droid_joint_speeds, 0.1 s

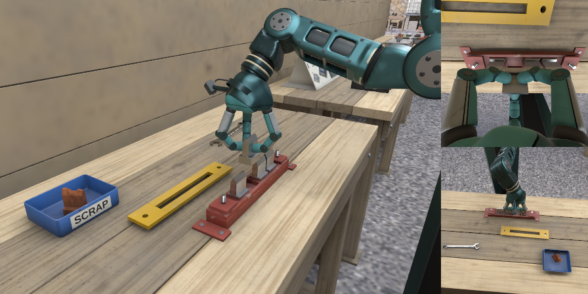R joints 28 -12 117 35 -86 120, 337 -65 111, 0 0 -100, -81 -59 0, 16, tips 0 -15 134, 13 7 135, -17 10 137. Torso joints 815. Base. Camera 301 563 389, 13 -91 -40, -99 -15 1

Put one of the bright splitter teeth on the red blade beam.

[0.00, -0.07, -0.32, 0.02, 0.32, -0.23, 0.99, 0.000, 0.000, 0.000, 0.000, 0.000, 0.000, 0.000, 0.000, 0.000, 0.000, 0.000, 0.000, 0.00]
